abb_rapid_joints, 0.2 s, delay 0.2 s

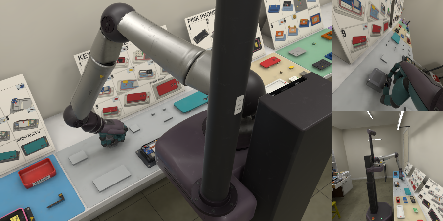R joints -18 80 20 78 117 -65 -17, 496 137 23, 0 -3 -100, 2 -100 3, 17, tips 17 24 107, 17 68 108, 6 43 66, -10 41 58, -21 40 53. Torso joints 876. Base. Camera -321 424 904, 64 -40 -66, -55 -84 -2
MoveAbsJ [-17.6,79.7,19.9,77.7,116.9,-65.5,-16.6], vmax, fine, tool0;
g_MoveTo 16.6;
Set_thumb [16.7,24.1,107.1];
Set_index [17.3,67.9,108.3];
Set_middle [6.3,43.4,65.8];
Set_ring [-9.7,40.9,58.3];
Set_little [-21.1,39.8,52.6];
Set_torso [876.3];
Set_base [0.0,0.0,0.0];

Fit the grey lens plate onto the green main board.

MoveAbsJ [-12.5,70.9,15.5,97.7,111.4,-56.1,-9.7], vmax, fine, tool0;
g_MoveTo 2.0;
Set_thumb [16.8,27.1,105.0];
Set_index [17.4,62.9,106.4];
Set_middle [6.3,44.4,66.4];
Set_ring [-9.9,41.1,58.0];
Set_little [-21.1,40.8,53.1];
Set_base [-0.1,0.0,0.0];
